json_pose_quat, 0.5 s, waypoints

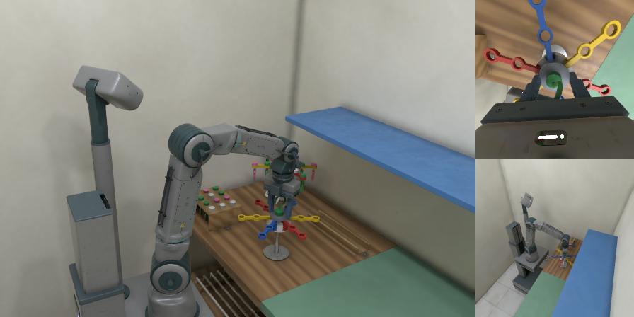R 463 55 170, 1 1 -100, 46 -89 -1, 56. Base. Camera -286 -1035 934, 43 81 -40, 89 -46 3
{"arm": {"position": [0.463, 0.055, 0.170], "rotation": [0.004, -0.971, -0.237, -0.003], "gripper": 0.056}, "base": [0.000, 0.000, 0.000]}

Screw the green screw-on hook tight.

{"arm": {"position": [0.462, 0.056, 0.170], "rotation": [0.001, -0.702, -0.712, 0.000]}}
